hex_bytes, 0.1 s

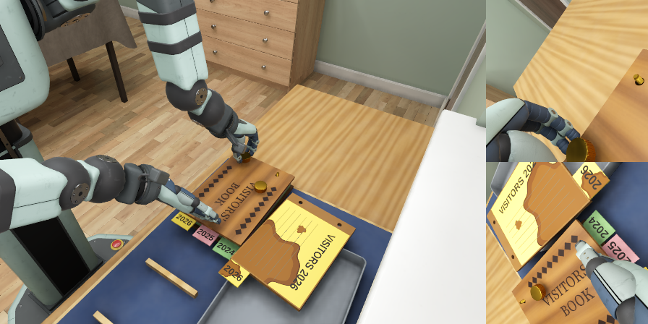R -55 449 435, 71 3 70, 22 94 -26, 25, tips 46 87 62, 22 121 81, 4 129 86, -14 119 85. L 4 526 589, -1 100 0, -65 0 -76, 21, tips 14 -24 104, 20 -59 105, 5 -56 105, -9 -34 50. Base. Camera 595, 0 68 73, 100 -1 0

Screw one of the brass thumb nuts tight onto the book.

800800800800800800A4D8008008008008008008008008008008008007FA7FC7FC7FE7FFA2AEE77FC7EB7F980380F7FE8008008008007F87EF800800800
